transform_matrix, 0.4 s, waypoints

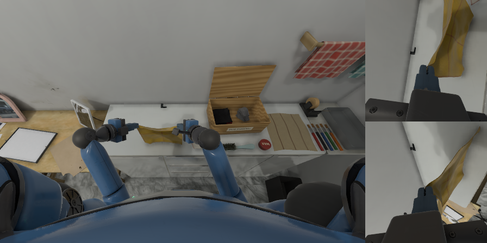R 440 12 244, 61 47 -64, -73 1 -69, 2. L 442 234 244, 60 -47 -64, -73 1 -69, 1. Base. Head 0 58. Camera 99 0 832, 53 0 -85, 0 -100 0
right matrix: 0.315 -0.726 0.611 0.440 -0.885 0.008 0.465 0.012 -0.342 -0.688 -0.640 0.244; gripper: 0.002
left matrix: -0.328 -0.728 0.602 0.442 -0.882 0.007 -0.472 0.234 0.339 -0.686 -0.644 0.244; gripper: 0.001
base: 0.000 0.000 0.000
head: 0.002 1.011

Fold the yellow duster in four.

right matrix: 0.305 -0.746 0.593 0.445 -0.884 0.009 0.467 0.011 -0.353 -0.666 -0.657 0.218; gripper: 0.003
left matrix: -0.320 -0.743 0.588 0.448 -0.882 0.007 -0.471 0.235 0.346 -0.669 -0.658 0.219; gripper: 0.004
